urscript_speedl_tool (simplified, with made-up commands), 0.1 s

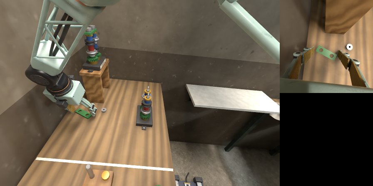R -276 539 489, 4 94 34, 99 0 -12, 110. Base. Camera 566, 5 62 78, 100 -8 0

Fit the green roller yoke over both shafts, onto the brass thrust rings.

speedl(in_tool([0.003, 0.002, -0.021, 0.00, 0.00, 0.00]), a=5)
rq_move(89)
set_base([0.000, 0.000, 0.00])
